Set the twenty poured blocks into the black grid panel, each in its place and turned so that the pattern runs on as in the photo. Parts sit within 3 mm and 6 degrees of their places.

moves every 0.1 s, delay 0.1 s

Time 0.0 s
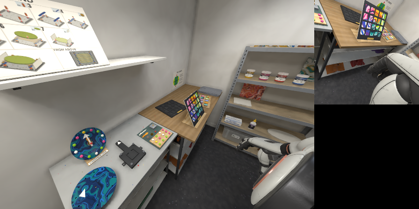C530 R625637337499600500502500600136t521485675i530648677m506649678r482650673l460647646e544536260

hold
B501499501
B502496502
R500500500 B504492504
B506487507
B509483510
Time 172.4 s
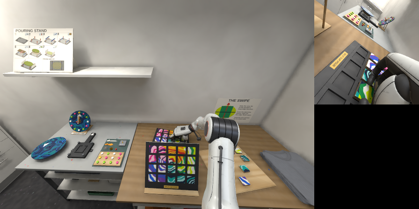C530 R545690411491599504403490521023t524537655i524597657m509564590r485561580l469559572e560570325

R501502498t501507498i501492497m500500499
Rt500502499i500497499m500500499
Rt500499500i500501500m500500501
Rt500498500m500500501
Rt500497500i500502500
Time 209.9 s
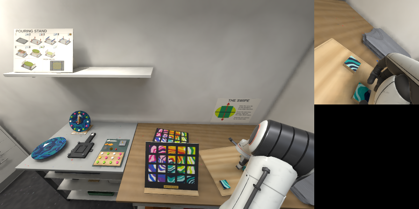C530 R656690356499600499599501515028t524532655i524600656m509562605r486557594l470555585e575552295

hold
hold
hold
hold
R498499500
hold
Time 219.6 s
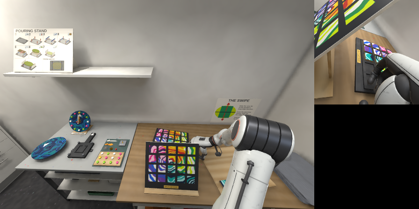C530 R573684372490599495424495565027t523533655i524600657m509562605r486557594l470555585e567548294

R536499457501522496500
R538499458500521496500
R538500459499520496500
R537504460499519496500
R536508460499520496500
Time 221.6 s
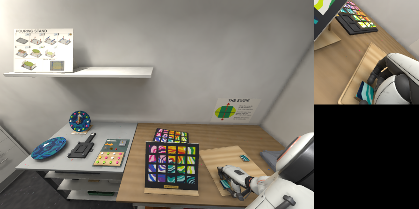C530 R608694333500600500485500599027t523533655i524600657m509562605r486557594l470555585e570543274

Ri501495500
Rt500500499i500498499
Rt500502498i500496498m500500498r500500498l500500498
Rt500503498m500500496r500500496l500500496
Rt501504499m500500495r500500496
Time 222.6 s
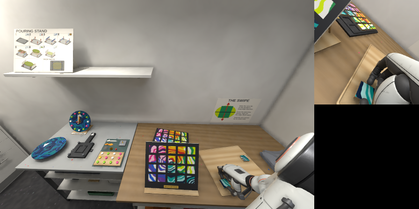C530 R607690334500600500483500599022t524536655i524597657m509562597r486558586l470557578e567542273

R477485529500485502500t500508497i501492497m500501497r500501497
R470486535500482503500t500509497i501491497m500501497r500501497l500501498
R466488538501480504500
R463493538501479504500t501510497m500501498r500502498l500501498
R462498538500480504500
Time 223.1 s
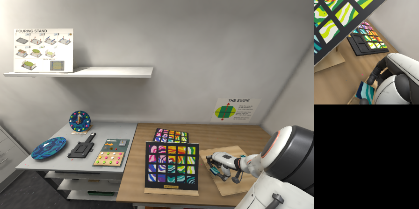C530 R592682351496600499452499588022t524537655i524597657m509563591r486559582l469559574e564542281

R462500540500479504500i502490496m500500498r499502498
R464500542500478504500
R466500542500478504500
R467500543500478504500
R466500544500477504500
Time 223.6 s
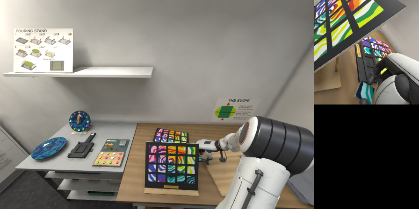C530 R574682371493600495423498564022t524537655i524597657m509564589r485561580l469559573e565548295

R465500542499478504500
R461500537499481504500
R458501530499484503500
R459504522500488503500
R463508515500492502500
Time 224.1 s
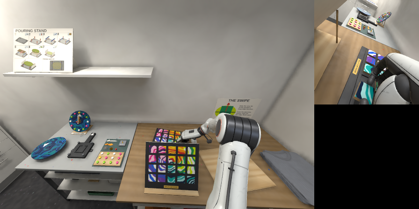C530 R554683391491599488405495530022t524537655i524597657m509563589r485561580l469559573e563561315

R475509508500496502500
R485506504500498502500
R494503501
R498501500
hold
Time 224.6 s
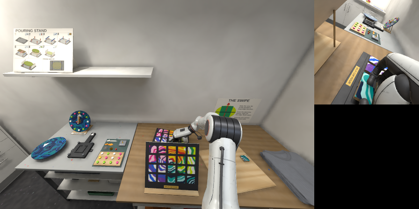C530 R541686396490598486403493521022t524537655i524597657m509563589r485561580l469559573e559566322

hold
hold
hold
R500499498
R501499498
hold
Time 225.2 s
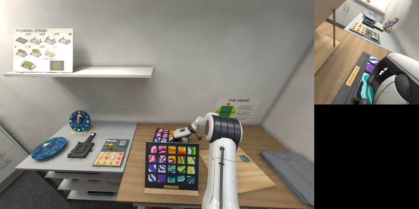C530 R541686396489598486403492522022t524537655i524597657m509563589r485561580l469559573e559566322

hold
hold
R499504499498501500500
R499508500497502500500
R500509500
R500505500
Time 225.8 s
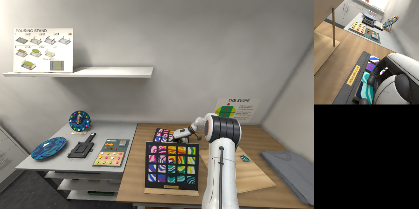C530 R541689396489598483403493524022t524537655i524597657m509563589r485561580l469559573e559568324

R500502499500500500500
R500501499
R502500501
R504500502
R503501501
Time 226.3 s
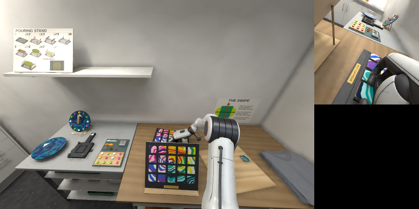C530 R542690396489598483403493524022t524537655i524597657m509563589r485561580l469559573e560570325

R501502499t501507497i501493497r500500499l500500499
Rt500502499i500497499l500500499
Rt500499500i500501500r500500501l500500501
Rt500498500i500501500r500500501l500500501
Rt499497500i500502500
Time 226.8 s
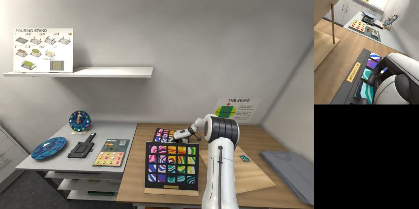C530 R542691397489598483403493524022t524537655i524598657m509563589r485561580l468559572e560570325

Rt499496500i499503500l501500500
Rm500500501
Rt500499500m500499507r500500504l500500503
Rm500499508r500497508l501497507
R500494499i500499499m500500509r500499506l501498504
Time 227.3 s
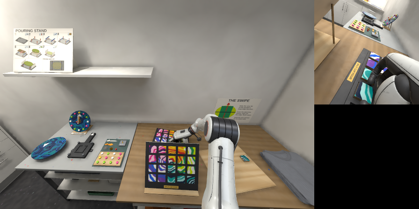C530 R542691397489598483403493524028t524533655i523601657m509563594r486560583l468559575e560570325

R501489499m500500508r500501505l502497505
R507486498500502499500m500499507r500500503l502498504
R515485496500504499500r500500503
R527487494501507500500r500499502l500500502
R538491493502510499500r500499502l500500502
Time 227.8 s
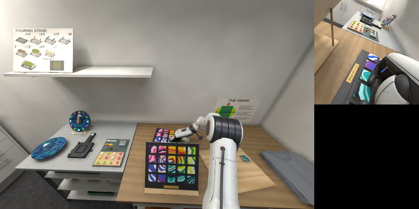C530 R545686396489598484404494527027t524533655i523600656m509562605r486559591l470555582e561567322

R546496492501513499500l500501502
R551498491501515499500r500499501
R555500490502515498500r500499501
R554499490502514497500r500499501
R553498490501514497500
